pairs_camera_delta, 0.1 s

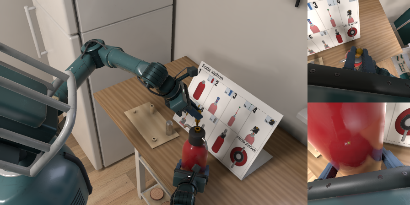R 151 240 1238, 26 -38 89, 96 18 -21, 91. L 140 34 1048, 66 54 53, 6 67 -74, 16. Base. Camera 1075, 0 -74 -67

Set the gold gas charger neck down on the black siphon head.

R: position x=+0 y=+0 z=+0 rotation rx=-0.3 ry=+0.2 rz=-0.3 grip=-11 | L: position x=+3 y=+5 z=+0 rotation rx=-0.2 ry=-0.2 rz=-0.3 grip=-8 | base forward=+0 left=+0 turn_left=+0.0
